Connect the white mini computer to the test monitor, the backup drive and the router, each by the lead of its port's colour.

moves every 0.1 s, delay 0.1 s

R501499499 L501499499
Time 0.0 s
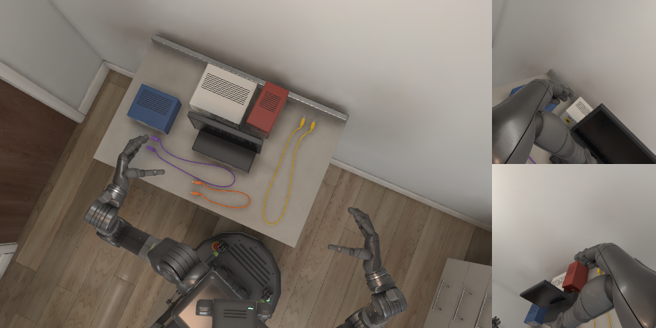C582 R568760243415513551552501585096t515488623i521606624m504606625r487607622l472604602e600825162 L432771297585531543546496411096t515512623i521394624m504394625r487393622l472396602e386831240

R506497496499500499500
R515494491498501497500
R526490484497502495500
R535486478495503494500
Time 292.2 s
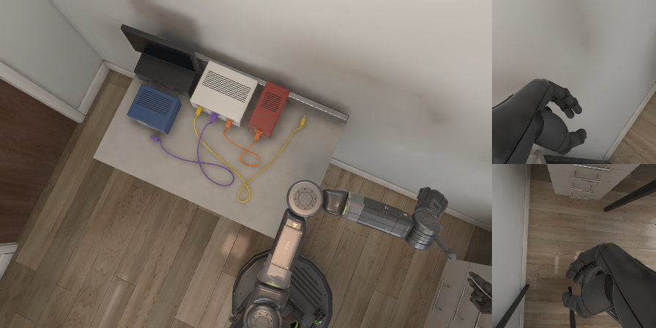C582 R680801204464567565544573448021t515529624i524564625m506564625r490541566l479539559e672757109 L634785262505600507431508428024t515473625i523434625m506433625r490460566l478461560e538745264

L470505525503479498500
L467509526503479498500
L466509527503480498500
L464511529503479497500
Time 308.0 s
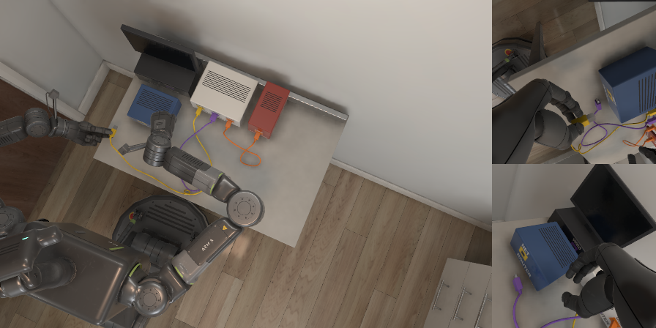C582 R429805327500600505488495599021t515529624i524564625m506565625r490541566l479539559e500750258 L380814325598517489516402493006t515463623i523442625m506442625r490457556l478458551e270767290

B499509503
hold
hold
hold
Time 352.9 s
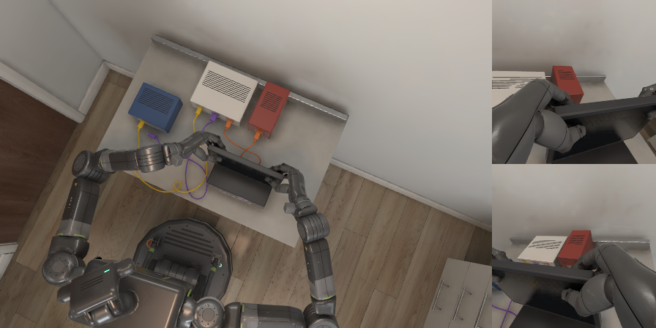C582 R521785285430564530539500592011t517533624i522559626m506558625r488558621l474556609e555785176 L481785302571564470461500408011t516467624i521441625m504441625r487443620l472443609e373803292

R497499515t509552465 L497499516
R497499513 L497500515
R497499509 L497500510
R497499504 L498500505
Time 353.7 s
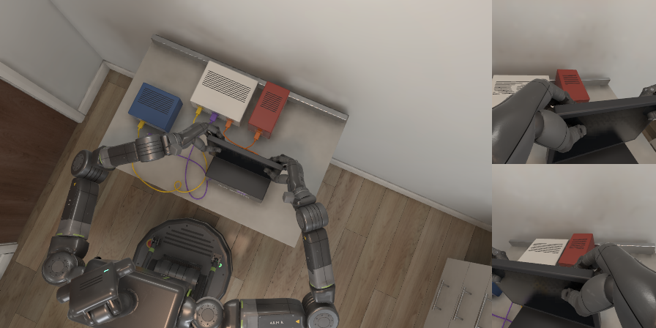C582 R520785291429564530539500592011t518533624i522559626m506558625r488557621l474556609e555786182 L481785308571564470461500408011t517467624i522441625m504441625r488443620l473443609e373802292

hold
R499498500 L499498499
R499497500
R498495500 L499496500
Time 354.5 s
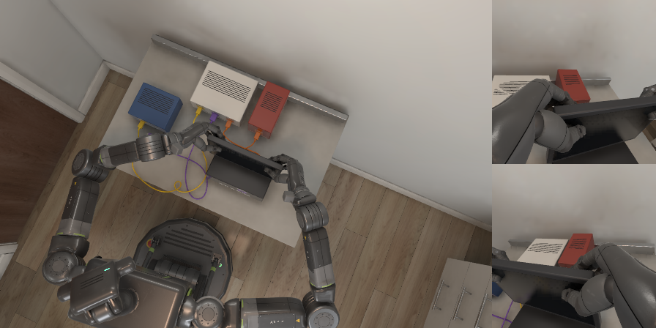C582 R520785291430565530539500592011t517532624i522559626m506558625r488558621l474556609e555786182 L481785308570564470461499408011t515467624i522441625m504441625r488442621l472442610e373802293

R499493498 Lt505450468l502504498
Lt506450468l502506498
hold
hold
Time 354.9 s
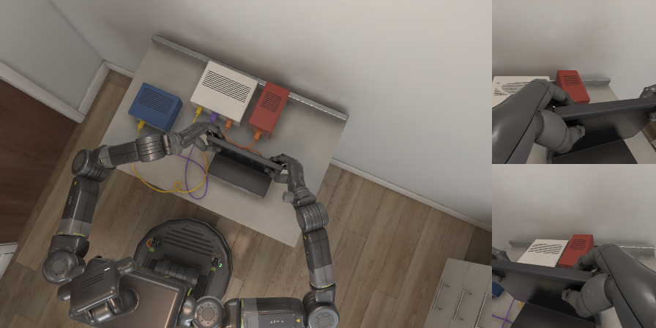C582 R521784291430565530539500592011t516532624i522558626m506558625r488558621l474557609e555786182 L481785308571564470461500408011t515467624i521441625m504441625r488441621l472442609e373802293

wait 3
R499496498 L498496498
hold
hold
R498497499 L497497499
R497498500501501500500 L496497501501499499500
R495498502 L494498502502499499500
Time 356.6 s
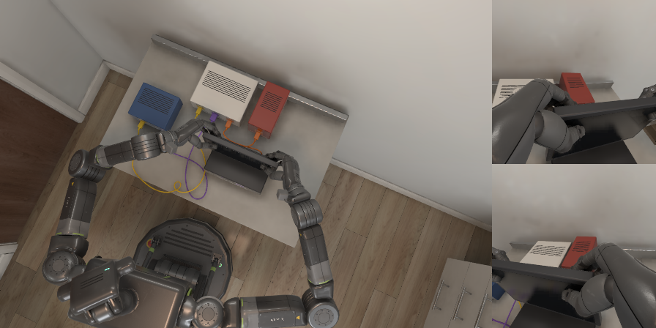C582 R517785294431565531539497592011t516532624i522558626m506558625r488558621l474557609e555787185 L477785311572564472462503408011t515467624i521441625m504441625r488441621l472442609e370803292

R493496502 L493496503
R493496502 L493497502
R493496502 L493496502
R494496502t509552465r500495499 L493496502
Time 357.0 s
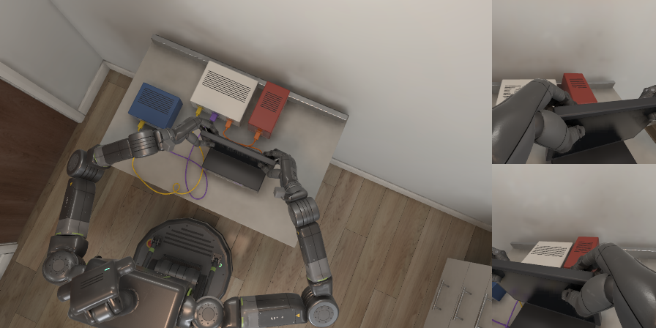C582 R515785296431565532539497592011t516532624i522558626m506558625r488558621l474557609e555787187 L475785313572564472462503408011t515467624i521441625m504441625r488441621l472442609e368804292

R494496502 L493496502
R494496502 L493496502
R494496502 L493496502
R493496502t509552465r501494498 L493496503
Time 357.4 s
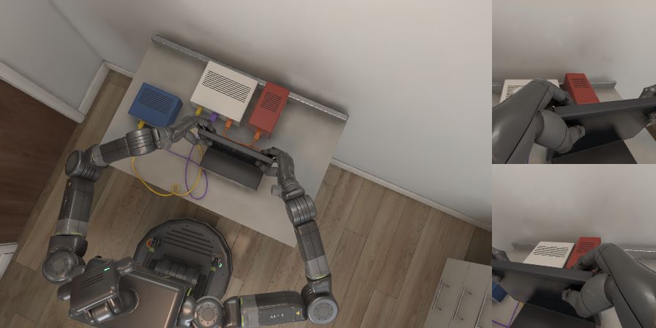C582 R513785297431565531539497592011t516532624i522558626m506558625r488558622l473557609e555787189 L474785314572564472462503408011t515467624i521441625m504441625r488441621l472442609e367804292

R493496502 L493496503
R493496502 L493496502
R494496502 L493496502
R494496502 L493496502
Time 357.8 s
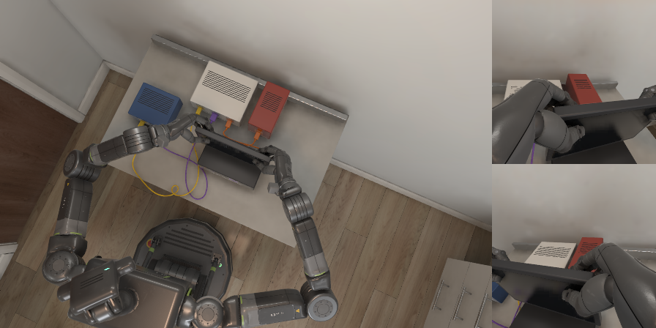C582 R511785298431565531539497592011t516532624i522558626m506558625r488558622l473557609e555787191 L472785315572564472462503408011t515467624i521441625m504441625r488441621l472442609e365804292

R494496502e500498504 L493496502
R493496502e499497505 L493496502e496497501
R493495502 L493496502e496497500
R493495503 L493496502e496497500
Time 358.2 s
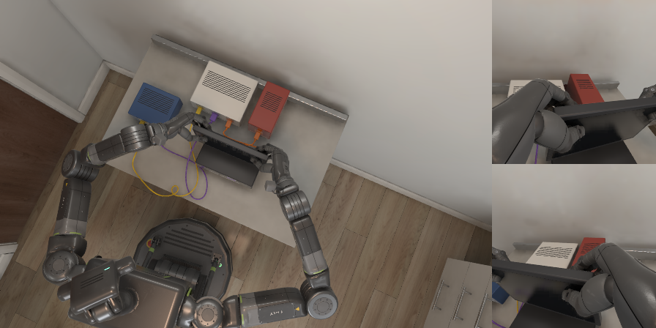C582 R509785300431565531539497592011t516532624i522558626m506558625r488558622l473557609e555787192 L470785317572564472462503408011t515467624i521441625m504441625r488441621l472442609e363803292

R494496503 L493496502
R494497502 L494497502t507450468i498531482r500508496l503506498
R494496502 L494496503
R494496501 L494496502
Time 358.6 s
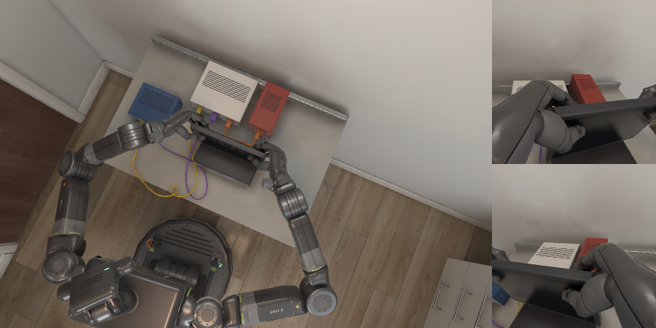C582 R507785301431565531539497592011t516532624i522558626m506558625r488558622l473557609e554787194 L468785318572564472461503408011t515467624i521441625m504441625r488441620l472442609e362803292

hold
hold
R499495499
hold
hold
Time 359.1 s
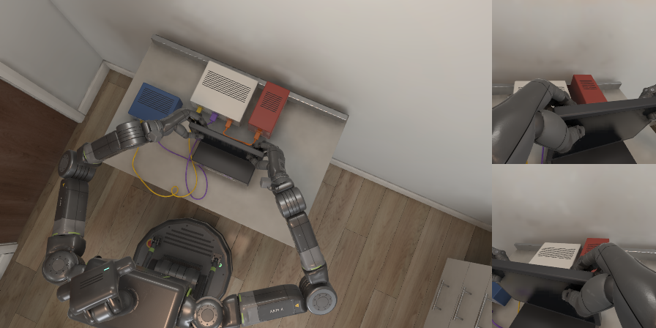C582 R507785302431565531539497592011t516532624i522558626m506558625r488558622l473557609e554787195 L467785319572564472461503408011t515467624i521441625m504441625r487441620l472442609e361803292

hold
R498497498 L498498498
R499499498 L498499498r501507497l502505498
R499500498 L498500498
R499500499 L499500499
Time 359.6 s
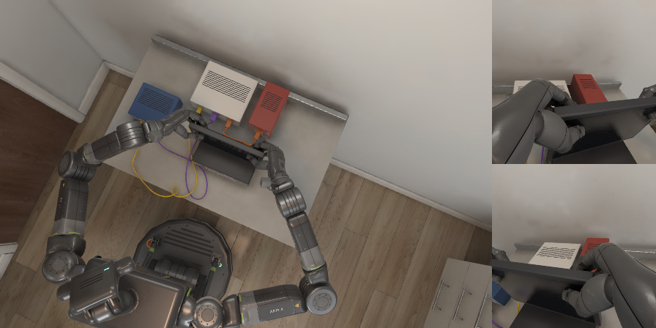C582 R507786302431565531539497592011t516532624i522558626m506558625r488558622l473557609e554787195 L467786318572564472461503408011t515467624i521441625m504441625r487441620l472442609e361804292

hold
hold
hold
hold
hold
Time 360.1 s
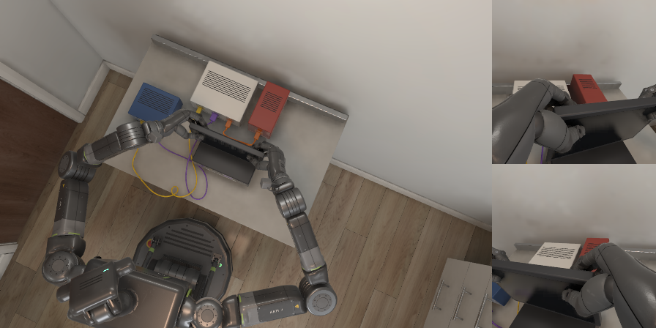C582 R507786302431565532539497592011t516532624i522558626m506558625r488558622l473557609e554787195 L467786318572564472461503408011t515467624i521441625m504441625r488441620l472442609e361804292

R498496499 L498497500
R498494500t509552466r500493497 L498495500
R500493500 L500494500
R501492501 L501493501
R503493501 L503493501
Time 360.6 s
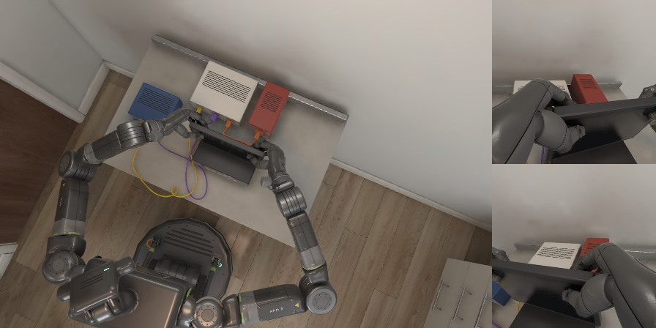C582 R507786302431565531539497592011t516532624i522558626m506558625r488557621l473556609e554787195 L468786319572564472461503408011t515467624i521441625m504441625r488441620l472442609e362804292

R504494501 L503494501
R504495501 L504494501
R503495501 L503495501
R502495501 L502495501
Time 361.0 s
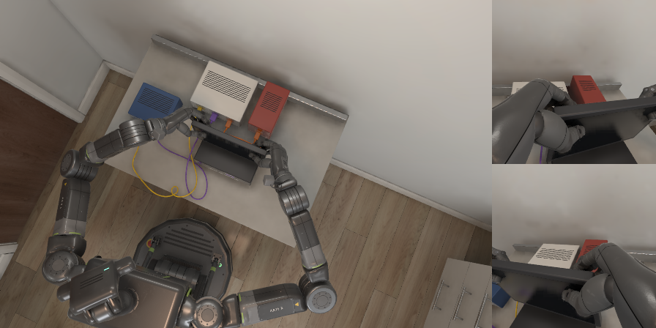C582 R509785303431565531539497592011t516532624i522558626m506558625r488557621l473556609e554787196 L470785320572564472461503408011t515467624i521441625m504441625r488441620l472442609e364803292

R500496500 Li498532482m501515492l501504499
hold
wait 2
R498498499 L498498498
R498500498 L498500498
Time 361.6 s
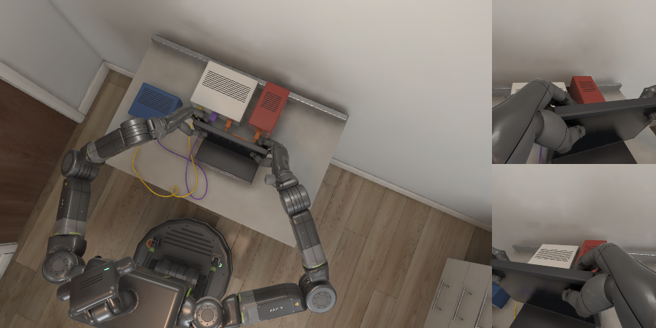C582 R509785304431565531539497592011t516532624i522558626m506558625r488557621l473556609e554787196 L470785321572564472462503408011t515467624i521441625m505441625r488441620l472442609e364803292

R498501497 L498501497
R497500496 L497500496l502505499
R497500496 L497501496
R497501496 L497501496
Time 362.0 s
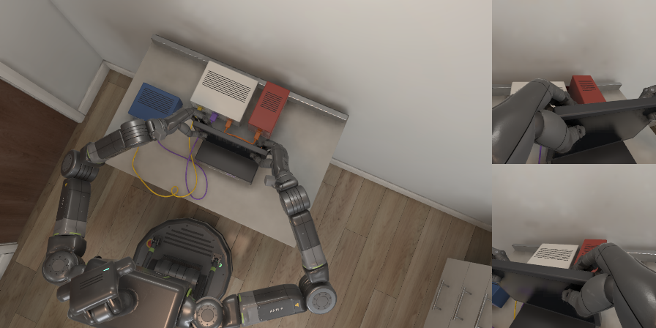C582 R509786303431565532539497592011t516532624i522558626m506558625r488557621l473556609e554787195 L470786319572564472461503408011t515467624i522441625m505441625r488441620l472442609e363804292

hold
L498501499
hold
hold
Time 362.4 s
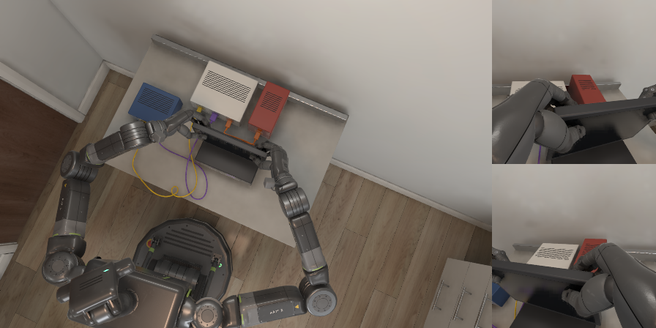C582 R509786302431565532539496592011t516532624i522558626m506558625r488557621l473556609e554788194 L470786319572564472461504408011t516467624i522441625m505441625r488441620l472442609e363804292

hold
R498501500500500500500t504530488i498483493m499491496r501496499l500497499 L499501499500500500500t502471488i498517492m499508496r500503499l501502499
R499500499t500501500i500499500m500499500r500499500l499500500 L500500498t499500500i499500500m500501500r500501500l499500500
Rt500499500i500501500m500501500r500501500l500501500 Lt500501500i501499500m500499500r500499500l500499500
Rt501500499i500502500m501502500r500502500l500502500 Lt500500499i501498500m501498500r500498500l500498500
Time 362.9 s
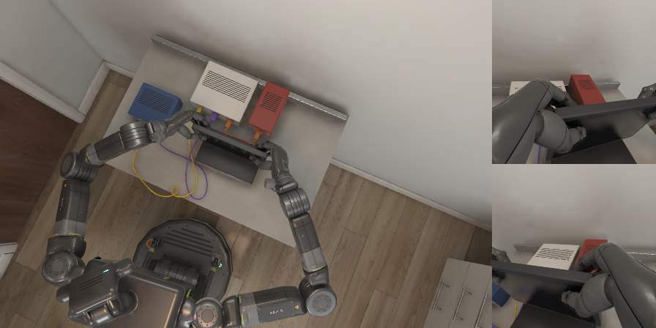C582 R509786302430564532538495592015t515528625i522558626m506558626r488557622l473556609e554788194 L470786318572564472461504408015t515471624i521441625m505441625r488441620l472442609e363804292

Rt502501499i500503500m501503500r500503500l500503500 Lt500499499i501497500m501497500r500497500l500497500
R500500499t502501499i500503500m500503500r500504500l500503500 L499499500t500500499i500497500m500497500r500496500l500496500
R504495497t501497499i500508500m499508500r500508500l500511500 L494494502t500505499i500492500m500492500r500491501l500491500
R510489494t500492500i500512500m499513500r500512500l499514500 L487488504t500510500i500487500m499487500r500486501l501488500
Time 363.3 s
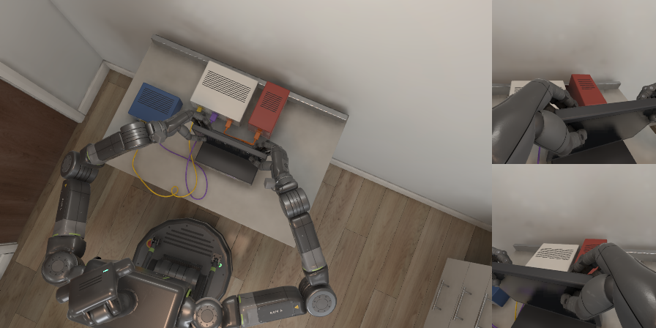C582 R510786302430564532539496592023t516525624i522563626m506563625r488563621l473562609e554788194 L469786319572564472461503408024t515475624i522436625m505436625r488436620l472436609e363804292

R518481490t500486500i499516500m499516500r500513500l500514501 L478480507t500516500i500484500m499484500r500485501l500485500
R524475487t499489500m499512500r500513500l500513500 L472474508500500500500t500510500i499490500m499490500r500489501l500487500
R528472485t499495500l500509500 L469471510t500503500r500495500
R526473486t499500500 L470473509m500499500
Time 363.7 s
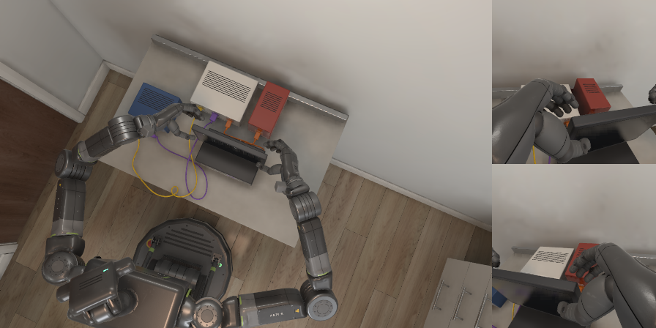C582 R519777297431564532539496592052t515513624i521579626m505579626r488579621l473580609e555785191 L460778322572564472462503408051t515487624i521421625m504421625r488420622l473419609e358800293

R521478489 L475479508
R514484492t500501500 L482484506
R507491496 L490491503
R502496498
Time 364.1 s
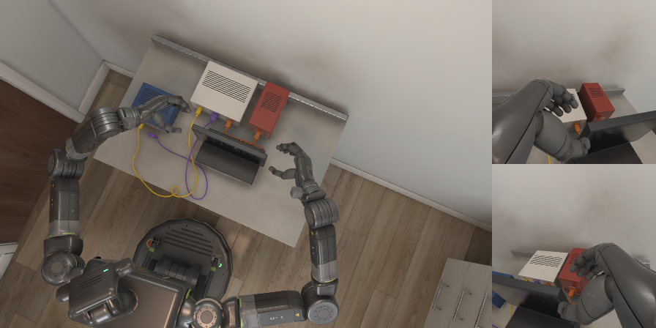C582 R526771294430564532539496592051t515514624i521579626m505580626r488580621l473582609e555784189 L453771325572564472462503408050t515486624i521421625m504421625r488420621l473419609e355796293

hold
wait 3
L499499500
hold
hold
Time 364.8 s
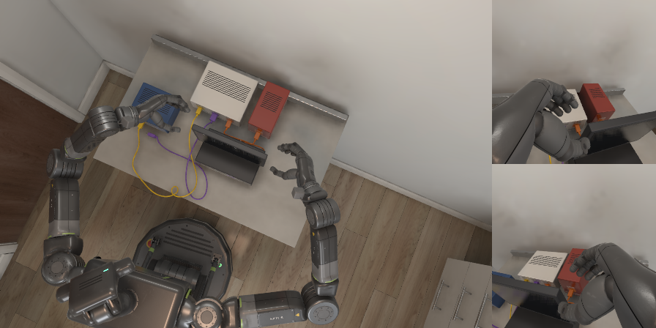C582 R526771294431564532539496592051t515514624i521579626m505580626r488580621l473582609e555784190 L453771325572564472461503408050t515486624i521421625m504421625r488420621l473419609e355796293

L499499499
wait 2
Ri500502500
Rt500494501i501508501m500504500r500494498l500499500
Rt500485501i502517501m500513501r500474487l502483498
Rt500478500i502522499m501521501r501463468l505464484
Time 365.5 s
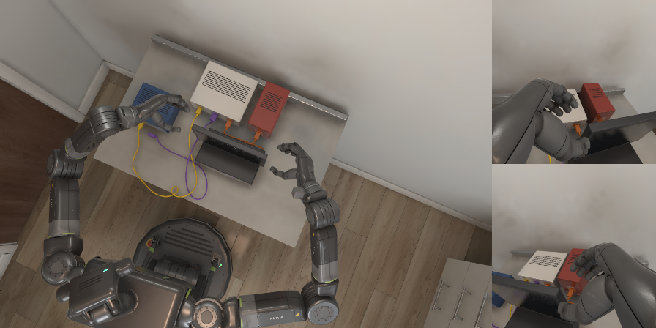C582 R526771294431564532539496592059t515510625i521585627m505582626r488575620l473580609e555784190 L453772325572564472461503408050t515486624i521421625m504421625r488420621l473419609e355796293

Rt500481498i502516498m502521500r502470454l506461462
Ri501508498m502513499r501489463l504478456
Rr500499480l501494473
Rm500502499r501500494
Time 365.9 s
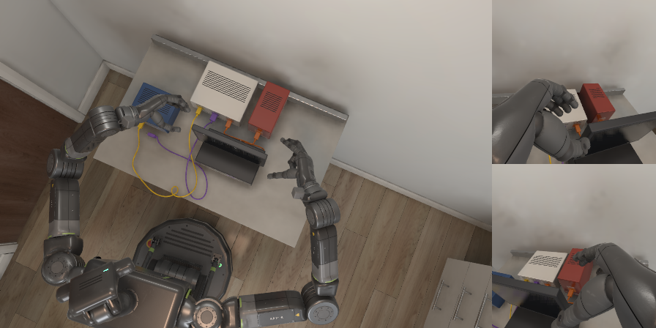C582 R526771294431564532539496592096t515489623i524605625m506605626r489540571l479538567e555784190 L453772325572564472461503408050t515486624i521421625m504421625r488420621l473419609e355796293

Rr501500498l501500498
R493496499500499501500t500505502i500495501m500495500r500500498l500501496 L496499499501500501500
R483491497499498502500t500511501i500489501m500489500 L492498500502500504500
R469484495498496504500t500512501i500487500m500488500r500500499 L487498501505501509500
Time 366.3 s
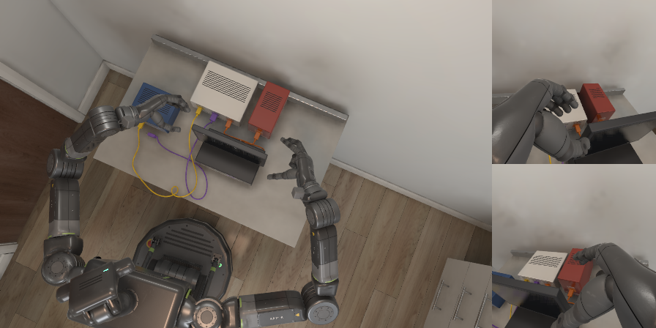C582 R524771294430564531538497592096t515490624i524601625m506603626r490540566l479539561e555783190 L452772325571565473461503408050t515486624i521421625m504421625r488420621l473419609e355795293

R458478494498494506500t500511501i500489500m500489500 L483498502507502513500
R450476493497493507500t500507500i500489500m500488500e497491518 L480499503508502515500
R445475493497493507500i500488500m500488500 L478499503509502516500
R443481494497495505500t500502498i500489500m500488500 L478499502509503516500
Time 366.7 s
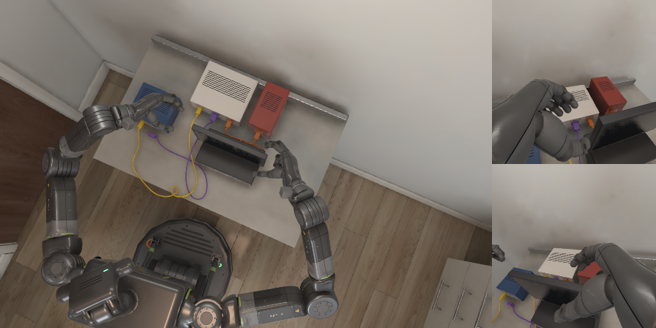C582 R508763292423559523531503595067t515504625i523585626m506587625r490540566l478539560e554781197 L446772326558578478459505409050t515486624i521421625m504421625r488420621l473419609e352789294

R441489496498498502500t500508500i500488500m500488500 L478499502509503517500
R441499499499502498500t500512500i500488500m500488500 L479499503509502517500
R440506501499506494500t500511500i500494500m500489500 L479499503509502517500
R440514502500509491500t500510500i500495500m500494500 L479500502509503517500
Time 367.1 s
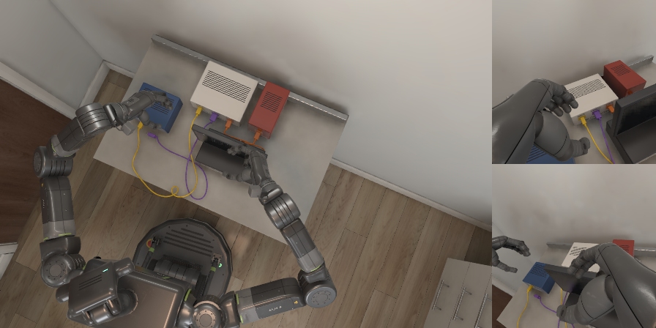C582 R488759291421558520529506596046t515511625i524571626m506573626r490540566l478539560e552778203 L438773328541590485455506411050t515486624i521421625m504421625r488420621l473419609e351783294

R442519504501510489500t500511500m500497500e484481535 L479500502509503516500e493484498
R445524505501512487500t500501500m500498500 L480500502509502516500
R447527506501513486500t501514497i499492498m500492497r500500499l500500499 L480500501509502515500
R447530507501514485500t500503500i500499500m500499500r500500501l501500500 L483500501508502514500
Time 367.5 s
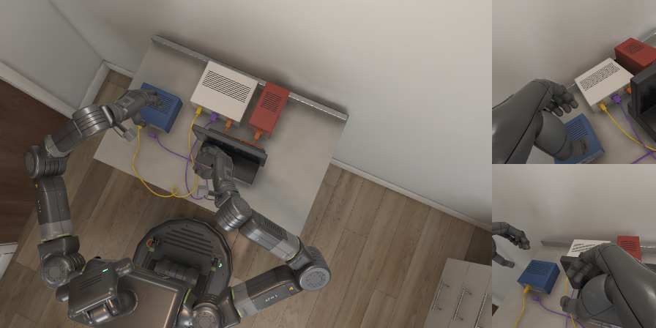C582 R464768293436570532544499590029t515522625i523566626m506566625r490540566l478539560e543769222 L428773330516599497450506414050t515486624i521421625m504421625r488420621l473419609e348776293

R449531508502514484500t501507499i500498499m500498499r499500500 L487500501506502511500
R450533509502513484500t500499501i501504501m500504501r500500501 L492500500504501507500
R452535510502511485500 L496499499
R454537512502509485500
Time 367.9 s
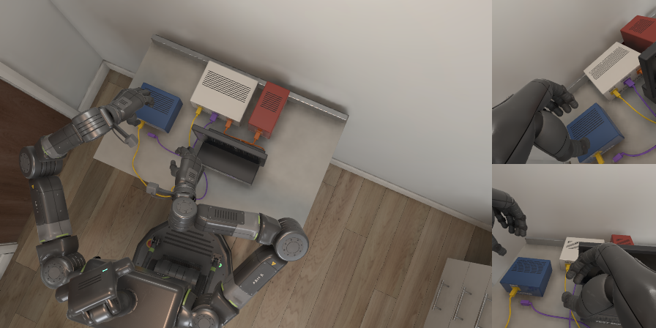C582 R445782297459580543558487581021t515529624i524565625m506565625r490540566l479539560e523762243 L423774331503600504448506415050t515486624i521421625m504421625r488420621l473419609e347774292

R456539513503507486500e437488535
R460542514503505486500e439488527
R464543516503502488500
R469546519502498489500
